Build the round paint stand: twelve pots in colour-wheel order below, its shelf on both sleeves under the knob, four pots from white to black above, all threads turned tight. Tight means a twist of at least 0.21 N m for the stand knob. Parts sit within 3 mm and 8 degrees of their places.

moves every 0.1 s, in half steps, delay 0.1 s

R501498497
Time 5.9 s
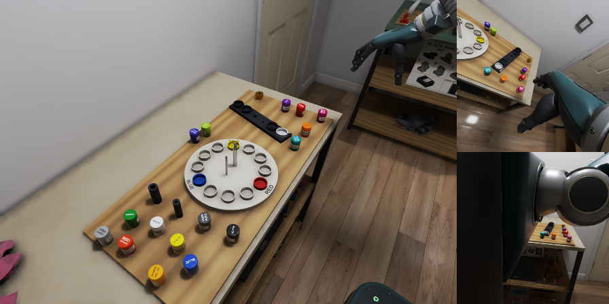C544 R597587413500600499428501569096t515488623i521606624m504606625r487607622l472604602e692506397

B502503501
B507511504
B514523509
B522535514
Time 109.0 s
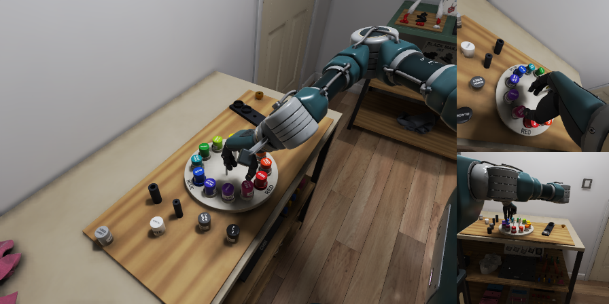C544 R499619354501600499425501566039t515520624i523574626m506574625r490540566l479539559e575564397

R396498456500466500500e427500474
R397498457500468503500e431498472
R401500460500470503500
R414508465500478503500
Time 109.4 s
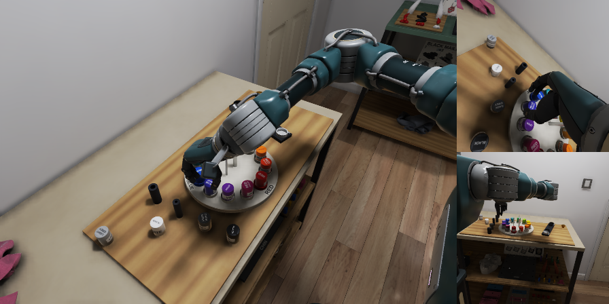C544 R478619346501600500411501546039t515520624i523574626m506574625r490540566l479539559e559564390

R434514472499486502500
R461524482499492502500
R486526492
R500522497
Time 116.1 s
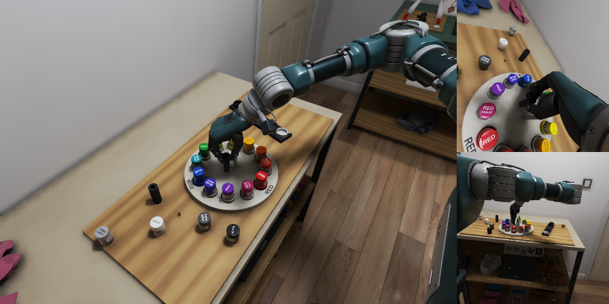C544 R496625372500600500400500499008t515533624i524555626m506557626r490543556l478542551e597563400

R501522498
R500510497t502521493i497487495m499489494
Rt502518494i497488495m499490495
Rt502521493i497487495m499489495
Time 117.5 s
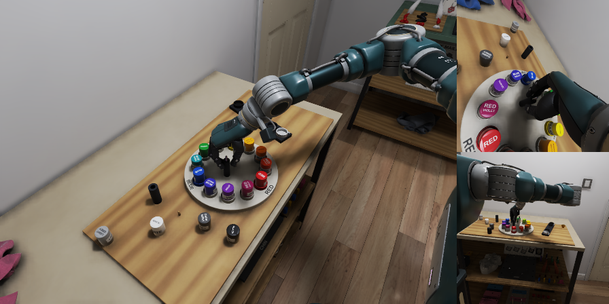C544 R496628372500600500400500498020t515527625i524561626m506562625r490542556l478541551e597564400

R500472497t500492500i500512499r500499504l501499504
R498464496t500497500r500497504l501498504
R489452492500502500500r500498503l500499504
R473448486500506500500t500501500r500499503l500500504
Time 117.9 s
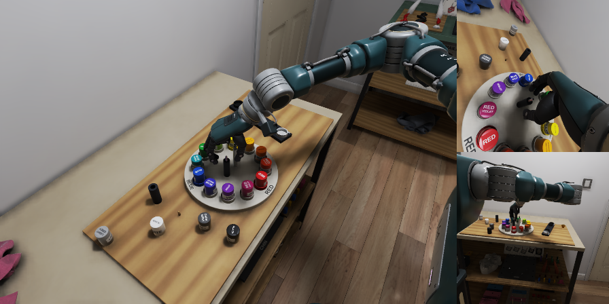C544 R495622372500600500400500498043t515518625i524576625m506574625r490540562l479539556e597562400

R443462473500512500500
R417480464500522500500r500501502e408492490
R403496459500528500500
R402502458500532500500
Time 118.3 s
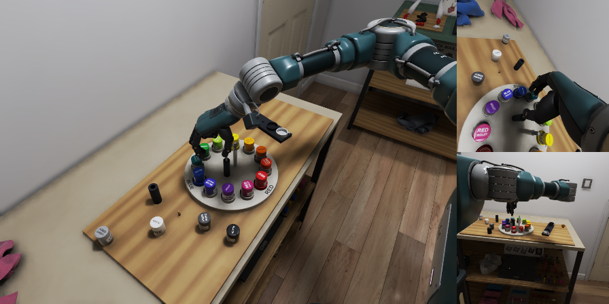C544 R482616366500600499400500509042t515519625i524576625m506574625r490540565l478539560e579560398

R405508458500534500500r500500501
R405510458502532501500
R409512458502530501500
R417516461502526501500e408508446
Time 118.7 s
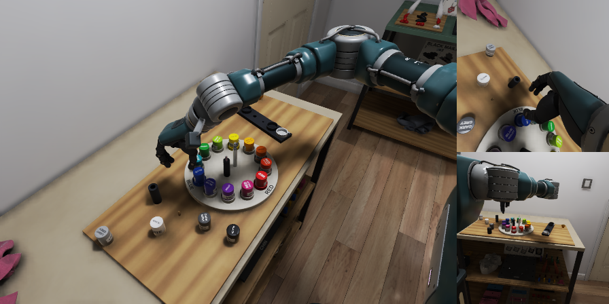C544 R462617358500600499405500532042t515519625i524576625m506574625r490540566l478539560e557563389

R434520472502518501500
R453524480502510501500
R477526488
R493526492
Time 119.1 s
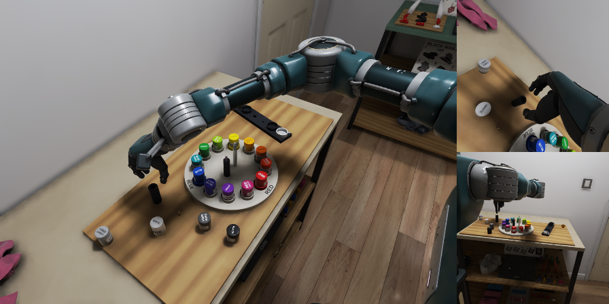C544 R449622353500600500409500542042t515519625i524576625m506574625r490540566l478539560e546566381

R501518498
R501512498
hold
hold
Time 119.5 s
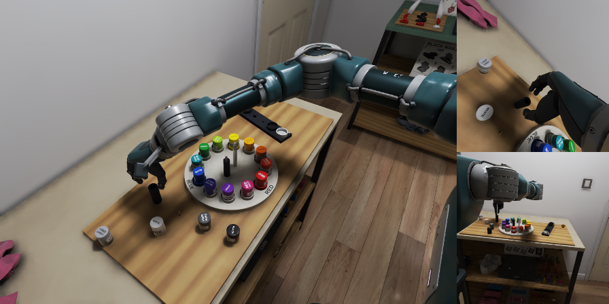C544 R449626353500600500409500542042t515519625i524576625m506574625r490540566l478539560e546567381

hold
R501514498t500503500i500498501m500497500
R501528498t500506500i500496501m500495500
R502534497i500495500m501495500
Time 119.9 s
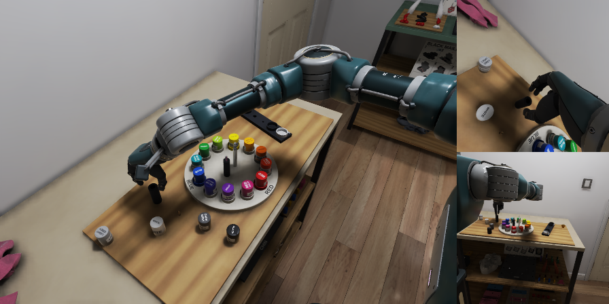C544 R449629353500600500409500542037t515521625i524574626m506572626r490540566l478539560e546569381

R501528498500500500500t500505500i500493500m501495500
R502518497t500505500i500493500m500495500
Rt500505500i500494500m500494500
Rt500505500i500493500m500494500
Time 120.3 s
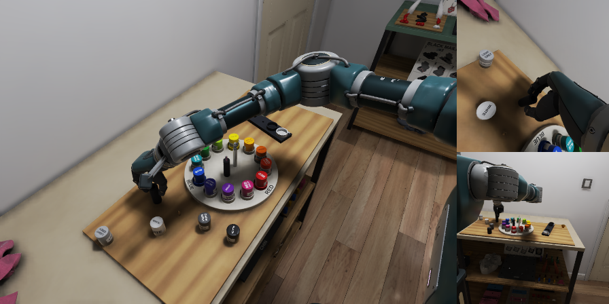C544 R450633353500600500409500542024t515527625i524566626m506565626r490540566l478539560e546571380

R500498497t500505500i500493500m500494500
Rt500505500i500493500m500494500
Rt501506498i499496498m500497498
R502498497t502516494i498493496m499494496r500501498l501500498
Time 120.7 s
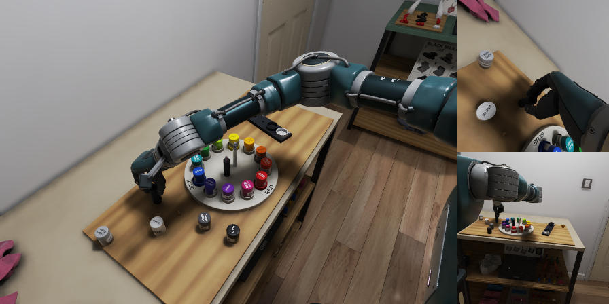C544 R449632353500600500409500542018t515529625i524561626m507561626r490540566l478539560e546571380

R502490497t503525490i498489495m499490494r500500497
R501480498t503526490i498487495r500500497l501500497
R500468497500498500500t502524491r500500497e498480503
R503462500m500489495r500500497l500500498e502478507
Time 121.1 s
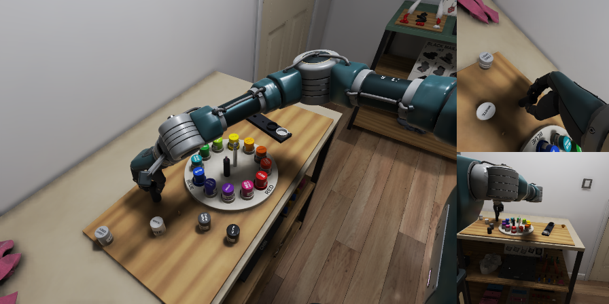C544 R449629353500600499409500542015t515532624i524562625m506561625r490540563l479539557e546569381

R518454506500500500500r500500497l500500498e517476517
R537448517500504500500r500500497l500500498e532474528
R562448528500506500500e551474539
R577452537500506500500r500501497l500501498e564474544
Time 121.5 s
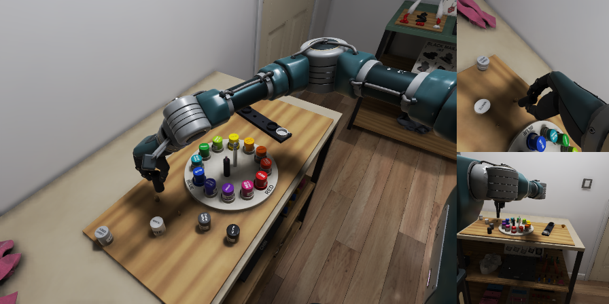C544 R456619357500600500410500544015t515532624i524562625m507561625r490540559l479539554e553564386

R585456540500508500500e576476545
R585458543500508500500e581480542
R587460541500510497500r499501499l500501498e580480536
R587462541500510497500e585480532
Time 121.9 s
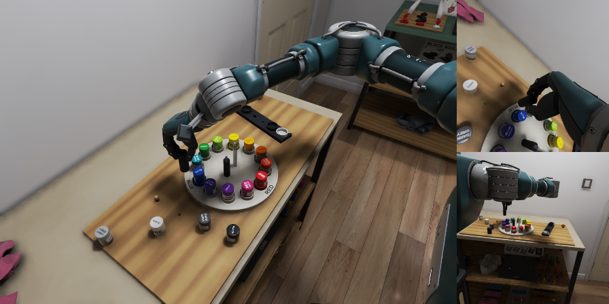C544 R474611366499600499413500549015t515532624i524562625m507561625r490541557l478541552e569559395

R587460541500510500500e589482528
R588460542500510500500r500502499l500501499
R584464541500508497500
R576468538500506497500
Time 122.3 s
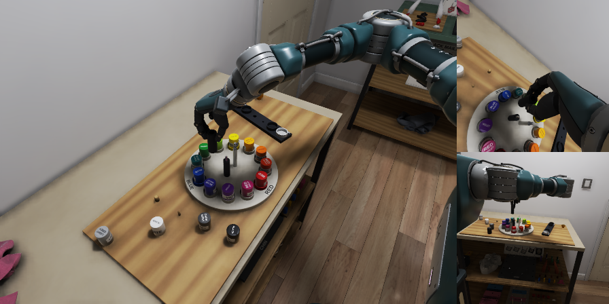C544 R492603375499600499416500555015t515532624i524562625m507561625r490543556l478542551e588556400

R563482529501504498500
R547498520500504500500
R526512509
R508520503
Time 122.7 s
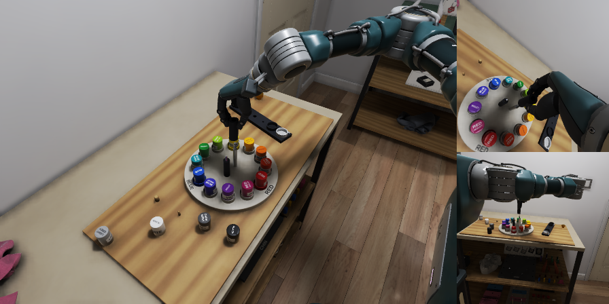C544 R502602380499600499418500557015t515532624i524562625m507561625r490543556l478542551e599556401

R500520497501500498500e502500501
R500512497
hold
hold
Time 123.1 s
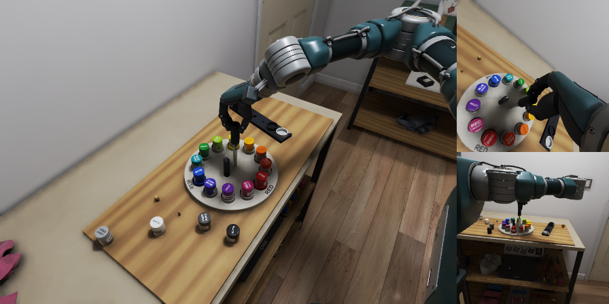C544 R502605380500600499418500557015t515532624i524562625m507561625r490543556l478542551e599556401

R501500498
R501504498
R501508498
R500510497
R500512497
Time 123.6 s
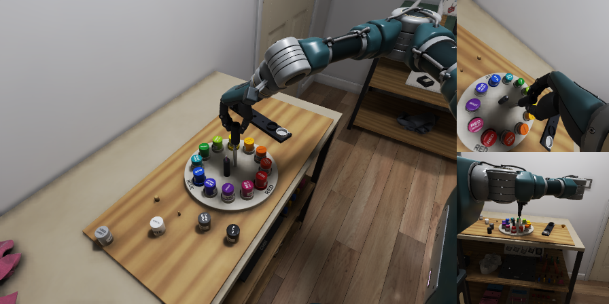C544 R502606380500600499418500557015t515532624i524562625m507561625r490543556l478542551e599556401

R500512497503498500500
R501512496
R501510496500500500500
R501510496
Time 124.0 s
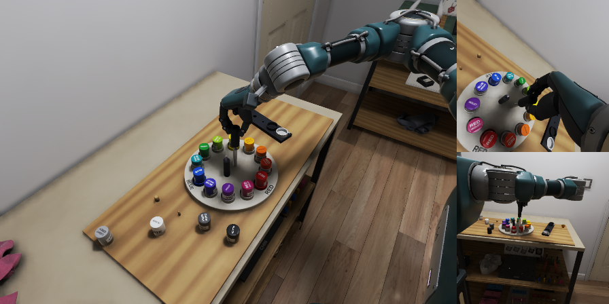C544 R502608380500600500417500556015t515532624i524562625m507561625r490543556l478542551e599557401

R501510498
R501512498
R501512498
R500512497
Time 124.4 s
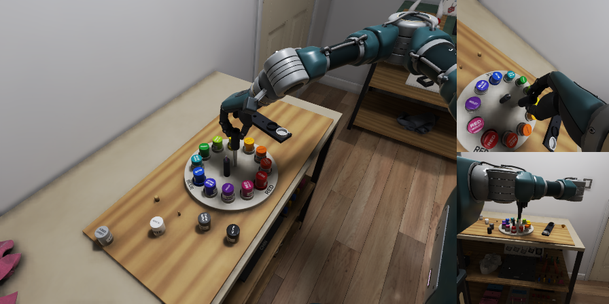C544 R502611380500600500418500557015t515532624i524562625m507561625r490543556l478542551e599559401

R500510497
R500508497
hold
hold
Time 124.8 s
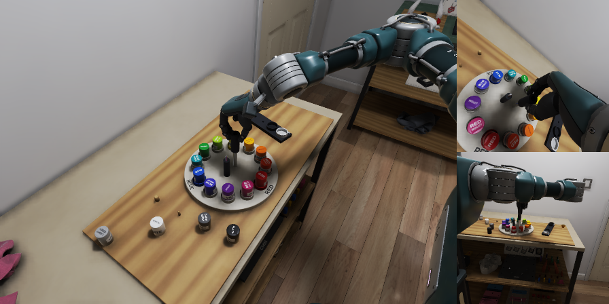C544 R502613380500600500418500557015t515532624i524562625m507561625r490543556l478542551e599559401

R501500496
R501512496t504524491i497486495m499490496
R501530496
R502544497
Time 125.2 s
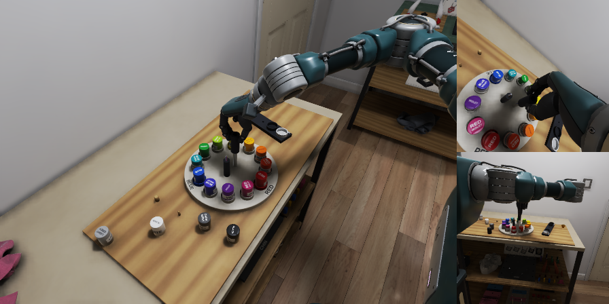C544 R502615380500600500418500557015t515532624i524562625m506561625r490543556l478542551e599561401

R501548498
R501548498
R501544496
R501532496e497510498
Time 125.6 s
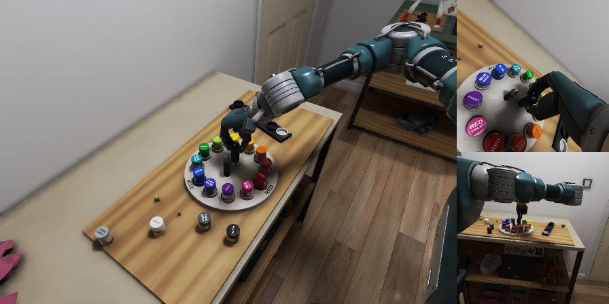C544 R502625380500600500418500557015t516532624i524562625m506561625r490543556l478542551e598565400

R501522498e498502499
R501510498
hold
Rt502523491
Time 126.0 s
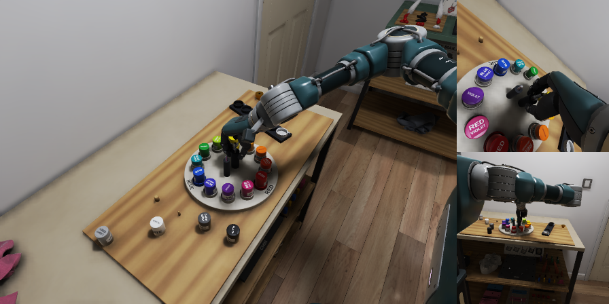C544 R502629380500600500418500557015t516532624i524562625m506561625r490543556l478542551e598565400

hold
Rt501518494i498489497m500493497
Rt501506498i499496499m500497499
Rt500499500i500501500m500501500
R500500497500498500500t500499500m500501500
Rt500498500i500502500m500502500
Rt500498500i500502500m500502500
R501496496t500495500i500506500m500507500r500499501l500499501
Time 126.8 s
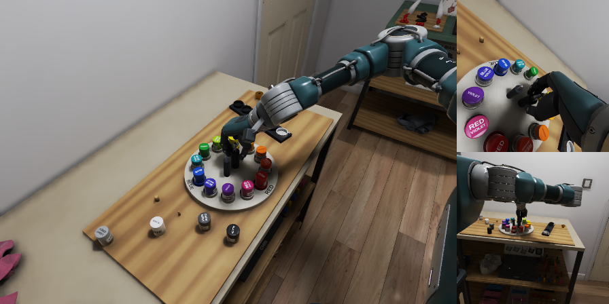C544 R502629380500600499417500556021t516529624i524565626m506563625r490543556l478542551e598565400

R501488496t500490500i500510500m500512500r500499502l501497503
R500478497t500485500i500514500m500516500r500498506l501498505
R501470498t500483500i500517500m500517500r500499504l500499503
R502468501t500482500i500517500m500517500l500501504
